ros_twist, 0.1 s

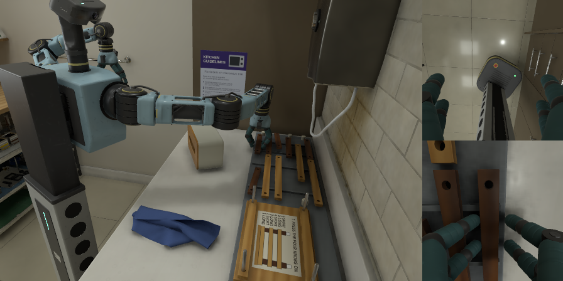R 554 -409 30, -1 0 -100, -43 90 0, 29, tips 19 -23 131, 19 22 131, -19 22 131, -19 -22 131. L 322 260 222, 0 0 -100, 48 -88 0, 112, tips 19 66 131, 19 -66 131, -19 -66 131, -19 66 131. Base. Camera -402 -896 563, 71 55 -45, 62 -79 2

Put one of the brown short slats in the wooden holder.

right_twist: {linear: {x: 0.000, y: 0.000, z: -0.003}, angular: {x: 0.00, y: 0.00, z: 0.00}}
right_gripper: {position: 0.020}
right_thumb: {thumb_x: 0.000, thumb_y: 0.025, thumb_z: 0.000}
right_index: {index_x: 0.000, index_y: -0.019, index_z: 0.000}
right_middle: {middle_x: 0.000, middle_y: -0.031, middle_z: 0.000}
right_ring: {ring_x: 0.000, ring_y: 0.025, ring_z: 0.000}
left_twist: {linear: {x: 0.000, y: 0.000, z: 0.000}, angular: {x: 0.00, y: 0.00, z: 0.00}}
left_gripper: {position: 0.112}
left_thumb: {thumb_x: 0.000, thumb_y: 0.000, thumb_z: 0.000}
left_index: {index_x: 0.000, index_y: 0.000, index_z: 0.000}
left_middle: {middle_x: 0.000, middle_y: 0.000, middle_z: 0.000}
left_ring: {ring_x: 0.000, ring_y: 0.000, ring_z: 0.000}
cmd_vel: {linear: {x: 0.000, y: 0.000}, angular: {z: 0.00}}
